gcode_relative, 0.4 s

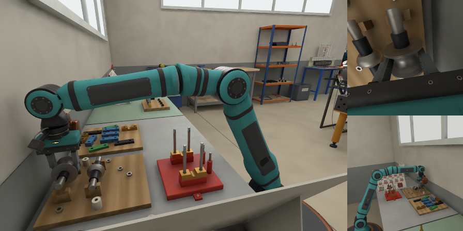R 881 4 934, 0 0 -100, 100 0 0, 50. Base. Camera 666 551 1282, -23 -91 -34, -97 25 -1

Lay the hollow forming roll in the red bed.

G91 G1 X-38.3 Y7.9 Z39.6 A0.0 B0.0 C0.0 S40.4
